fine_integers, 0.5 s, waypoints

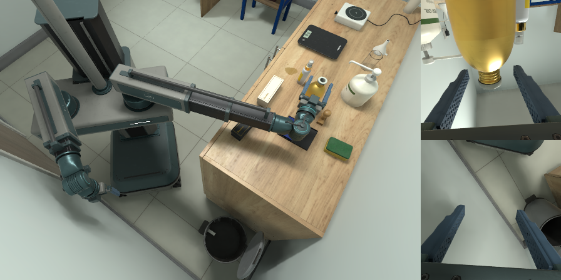R 439 -25 766, 0 0 -100, -10 99 0, 80. L 196 914 1015, -77 63 5, -63 -77 0, 70. Camera 697 377 1745, -41 7 -91, 18 98 0
43914,-2501,76612,1628,-31373,-16,8000,19605,91422,101525,-17719,6321,18625,6961

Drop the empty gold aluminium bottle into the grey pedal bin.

43924,-2515,76611,1631,-31372,-27,8000,18185,92521,101332,-18065,5952,18867,6961
